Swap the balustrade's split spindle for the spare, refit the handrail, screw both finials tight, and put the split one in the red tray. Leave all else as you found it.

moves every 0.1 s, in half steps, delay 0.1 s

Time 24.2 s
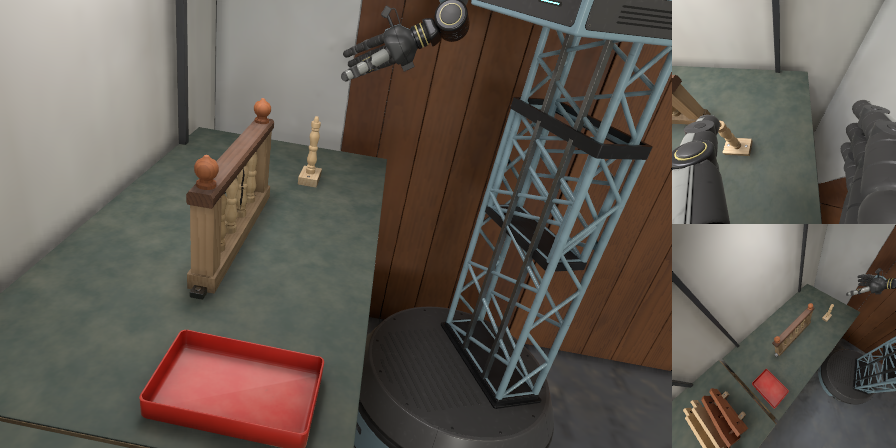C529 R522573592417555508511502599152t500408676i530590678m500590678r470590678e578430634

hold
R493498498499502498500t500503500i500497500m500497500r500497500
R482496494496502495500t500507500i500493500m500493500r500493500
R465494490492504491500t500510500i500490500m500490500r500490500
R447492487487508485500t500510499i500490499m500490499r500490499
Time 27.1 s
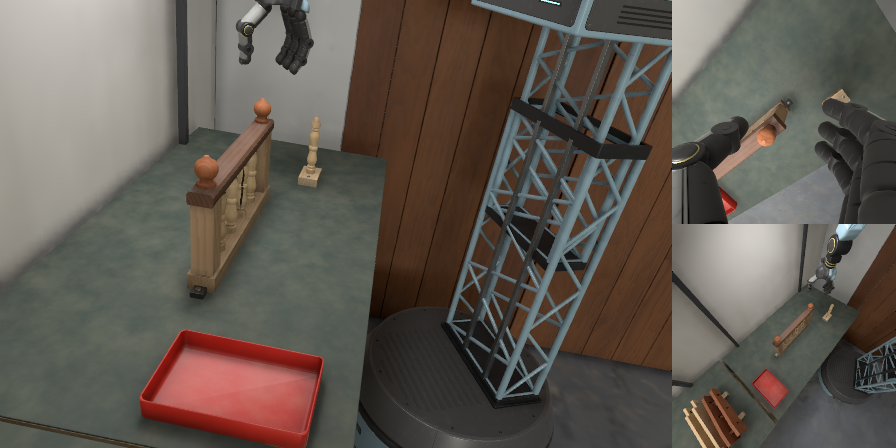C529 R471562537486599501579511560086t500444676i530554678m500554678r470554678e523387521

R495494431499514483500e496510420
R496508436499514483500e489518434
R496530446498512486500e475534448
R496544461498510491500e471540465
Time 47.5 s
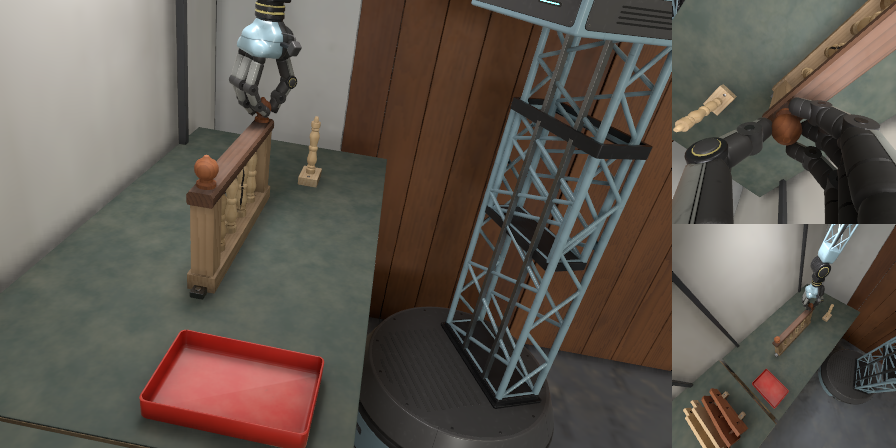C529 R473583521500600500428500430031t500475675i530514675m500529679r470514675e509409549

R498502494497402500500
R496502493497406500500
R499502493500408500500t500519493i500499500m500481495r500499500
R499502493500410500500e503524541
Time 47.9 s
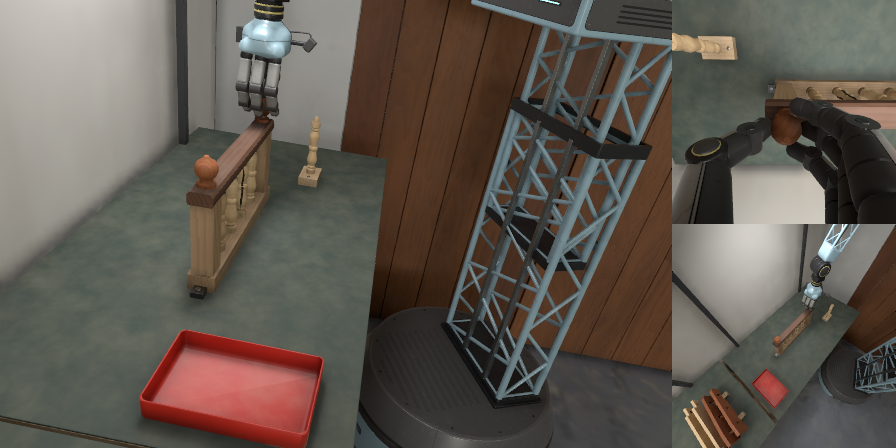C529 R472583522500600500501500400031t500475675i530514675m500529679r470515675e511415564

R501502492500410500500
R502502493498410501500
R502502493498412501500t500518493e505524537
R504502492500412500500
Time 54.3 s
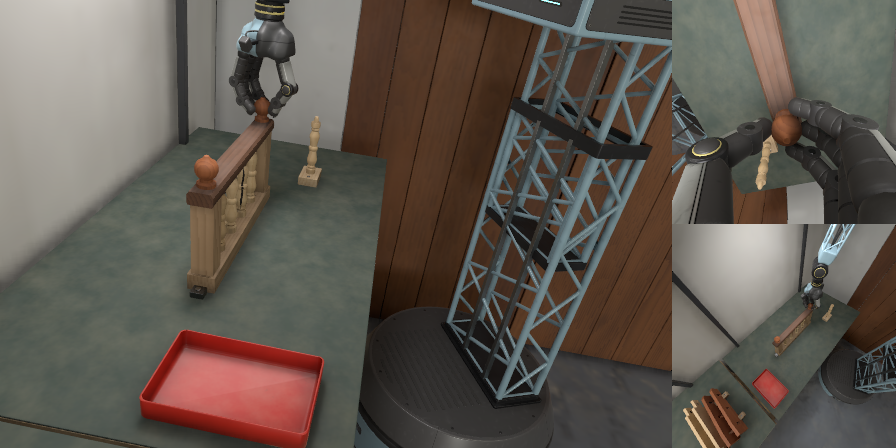C529 R473583520500600500405500532031t500475675i530514675m500529678r470514675e509405531

R496500501498396501500t500514495e503510563
R497500500500396500500t500516495r500499500
R497500500500394500500i500499500m500485497
R496500498500394500500
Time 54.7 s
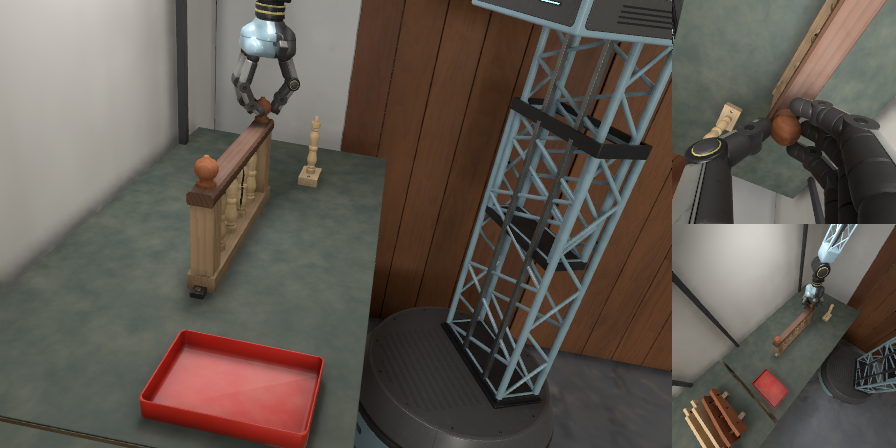C529 R473583521500600500416500446031t500474676i530515676m500529678r470514676e509407545

R496500501500398500500m500485496
R497502503500400500500e505526571
R497502503498404501500t500512496i500501500m500486496r500501500
R495500504498408501500t500509497i500502501m500487497r500502501
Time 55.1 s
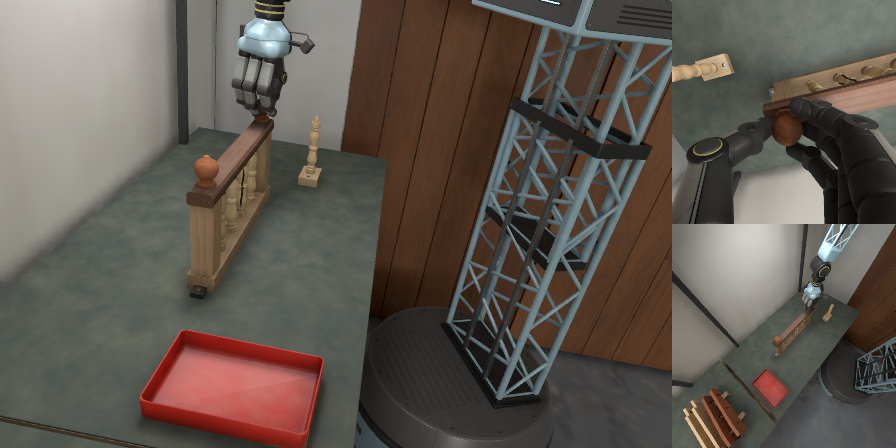C529 R472583521500600500468500405031t500476675i530514676m500530679r470514675e510410556

R496498501500410500500t500508498i500503501
R496496501500412500500t500507498r500502501
R497494500500412500500t500506498
R497494500500412500500m500487497r500502500e509522545
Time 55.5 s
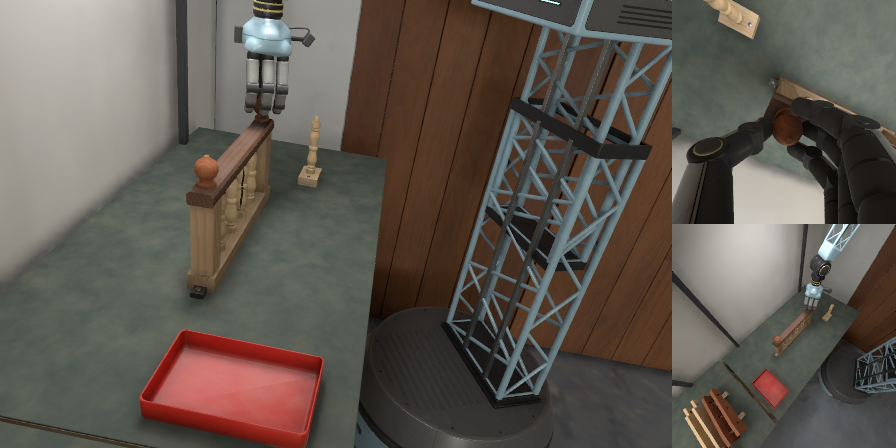C529 R472582522500600500535500406032t500476676i530517676m500531679r470516676e512415567

R496494498500414500500t500506498i500501500
R497494500498416501500m500485496
R499494498500416503500m500484496e508518532
R499494498501432502500t500507498r500499500
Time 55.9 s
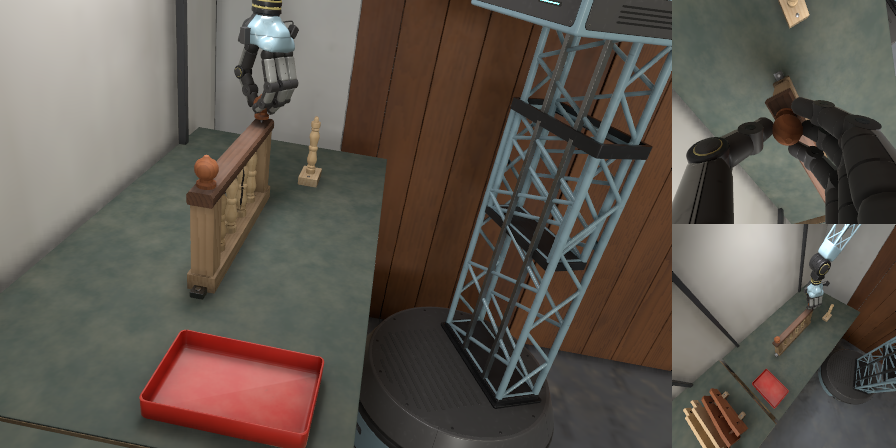C529 R471581521500600500589500454032t500475676i530517677m500530679r470518676e514420578

R499494498500458500500t500508498i500499500
R499496498500480500500t500510497m500484496
Rr500499500
R502498499t500509497m500486496
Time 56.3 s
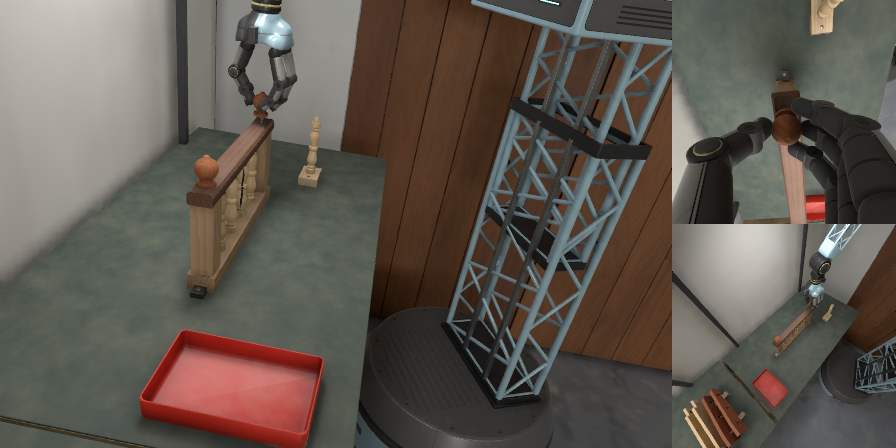C529 R471580521500600500596500473031t500475676i530517676m500530679r470517676e514421579

Rt500508497m500487496
Ri500501500r500501500
R500494500t500507498
R500480500m500486496
R490472498500510500500t500508498m500485496
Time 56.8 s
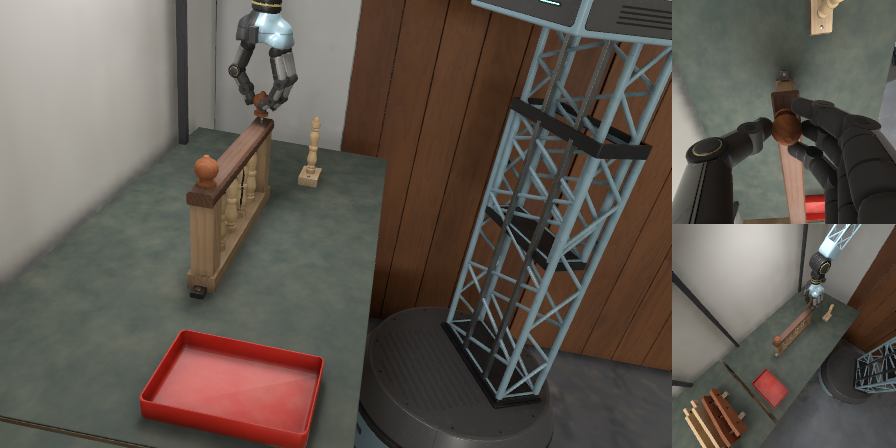C529 R471579521500600500596500473031t500475676i530517676m500530679r470517676e515420579

R476472496500526500500i500499500m500484496r500499500
R457480492500544500500t500509497
R441490489499562498500e484506477
R432498487499572498500m500487496e475516474
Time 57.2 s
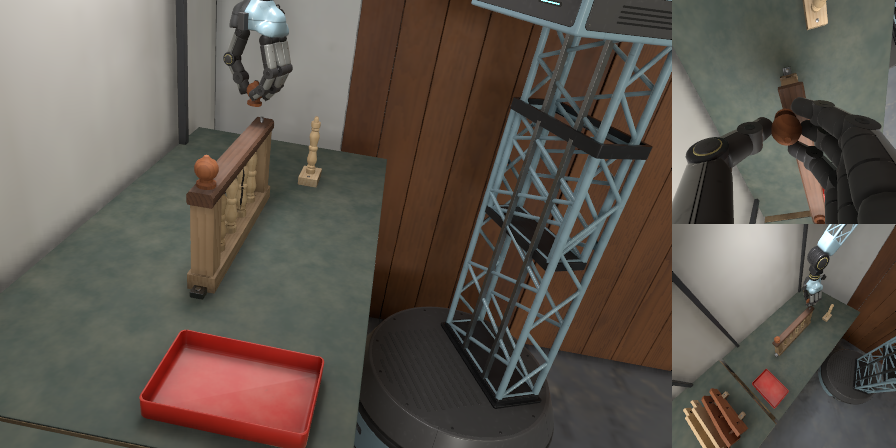C529 R464573520500600500586500450031t500475676i530517676m500529679r470516676e514418576

R430500488500574500500t500508498r500501500e473516465
R429500486501576502500t500507498i500501500e473512458
R429502484501576502500
R433512488500576500500m500486496
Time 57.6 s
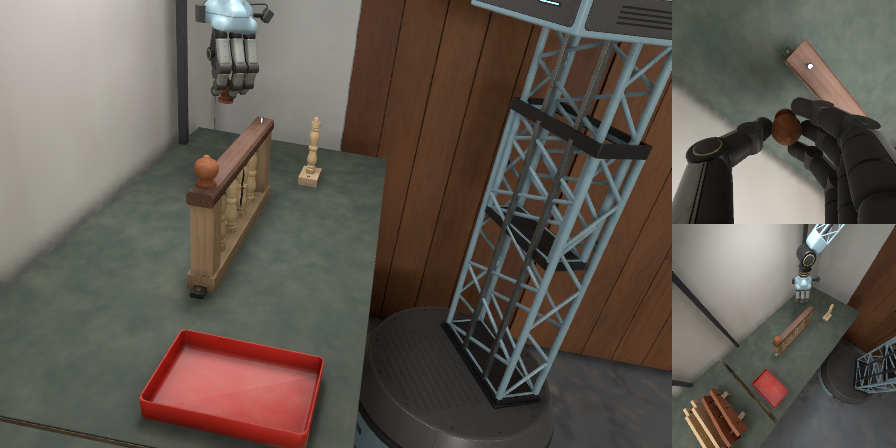C529 R451573517500600500551499414031t500474676i530517676m500529679r470517676e510421570

R440528490500576500500
R452548493500574500500
R467568491501568502500e464548457
R481586495501562502500
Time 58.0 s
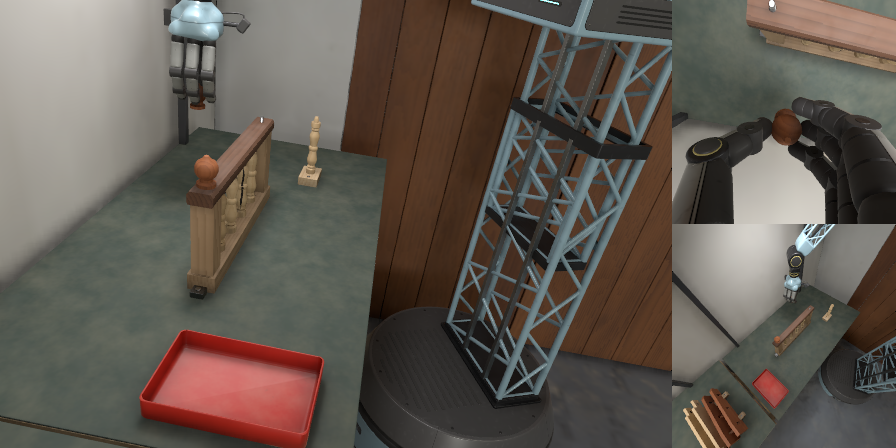C529 R437580515501600499496499400031t500474676i530517677m500529679r470517676e502427560

R492600499500554503500t500508497i500499500m500485495r500499500
R500604500500550503500
R503604500501548502500
R503604500501546502500t500510497
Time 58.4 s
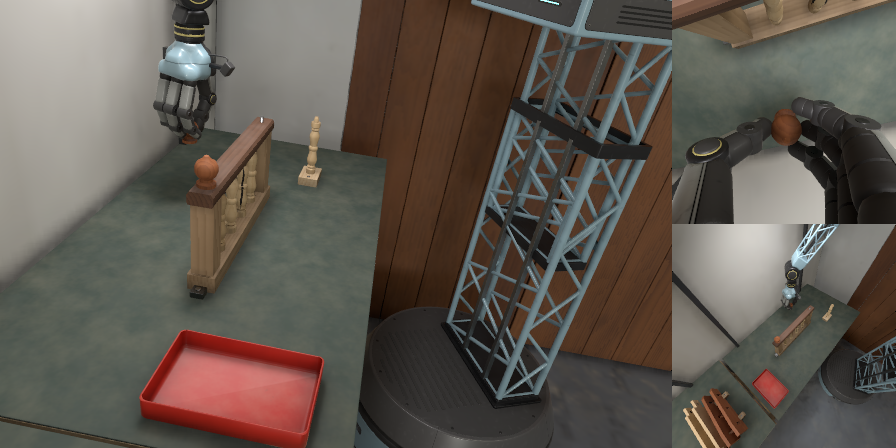C529 R434600514501600500454500411031t500474676i530517676m500529679r470517676e495441551

R503604500498546501500t500511497i500499500m500485496r500499500
R503594500498542501500e481572474
R503580500501534502500e486562477
R502562499501522502500t500510497m500486496e491548479
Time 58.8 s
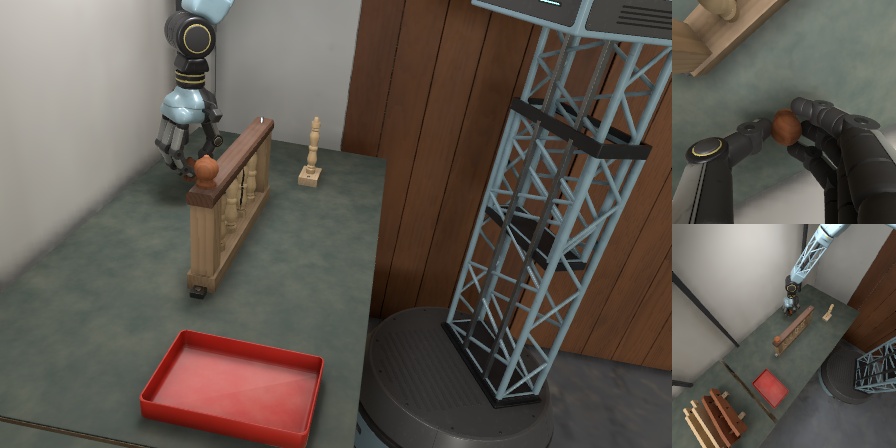C529 R435622514501600499426500433031t500475676i530516676m500529679r470516676e490457544

R502544499501510502500t500509498r500501500
R501524502t500504499m500493498
R503510500498500501500t500500499m500499500r500499500
R500502500t500500499i500501500m500501500r500501500
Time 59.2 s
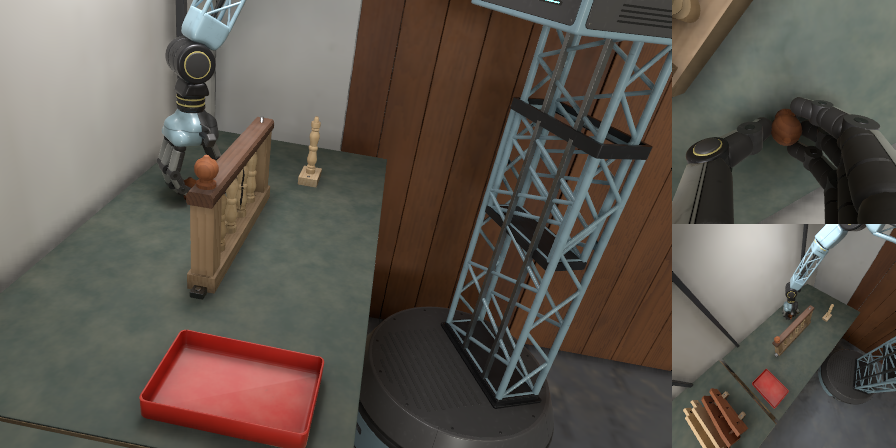C529 R435633514500600500419500441032t500474676i530516676m500529679r470516676e488465541

Rt500500499m500501500
Rt500499500i500502500m500501500r500502500
Ri500502500m500501500r500502500
Rt500495500i500506500m500504499r500506500
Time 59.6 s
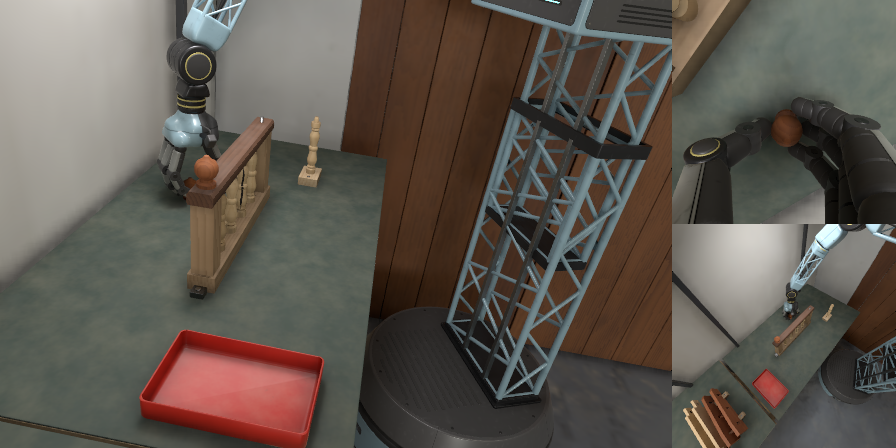C529 R435633514500600499419500441036t500473676i530517676m500532679r470518676e488465541

Rt500491500i500513501m500507499r500513501
Rt500490500i500515501m500507499r500515501
Rt500494500i500512501m500503500
Rr500506501
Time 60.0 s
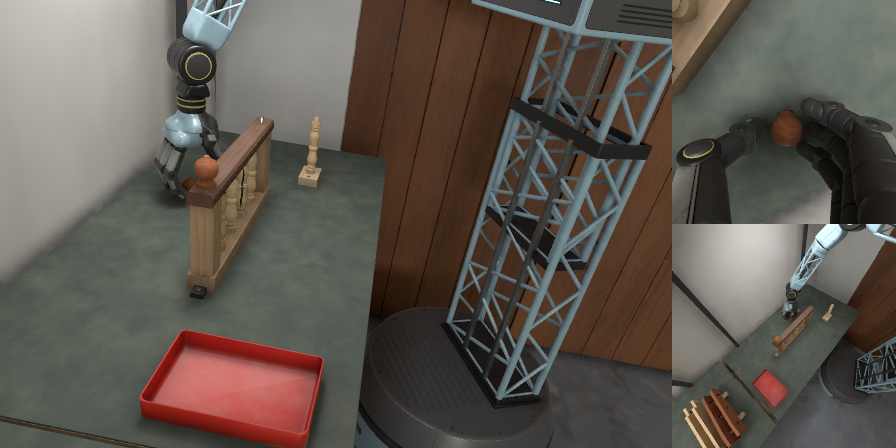C529 R435633514500600499419500441051t500464676i530532678m500538678r470532677e488465541

Rm500498500r500503501
Rm500497500
Rr500501500
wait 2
R500488500500502500500
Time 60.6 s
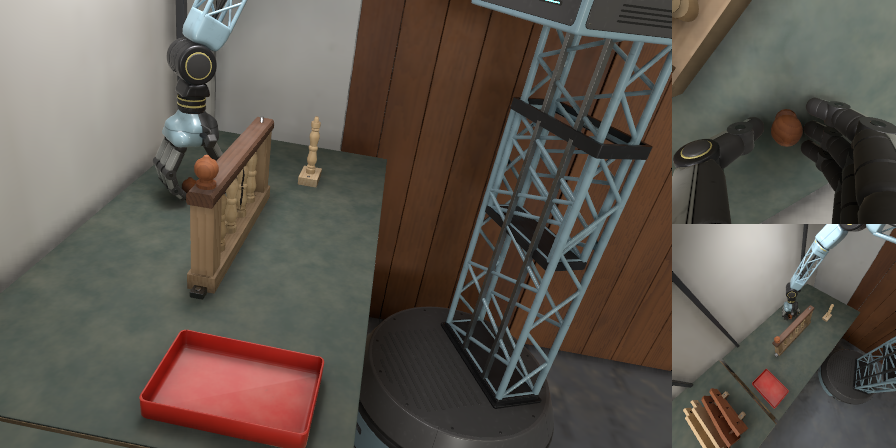C529 R435633514500600499419500441049t500463676i530534678m500536678r470535678e488465541

R500470500500506500500
R500448500500510500500
R500430500502512499500
R500408500502516499500
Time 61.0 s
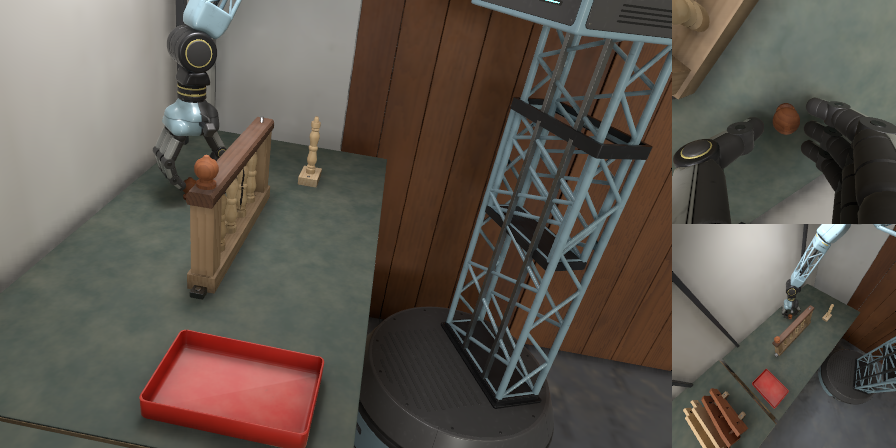C529 R435625514500600499416499445049t500463676i530534678m500535678r470535678e489459541

R500392500500518500500
R498384501499520498500e527406514
R498382501499522498500e533408517
R499382498499524498500e535408507
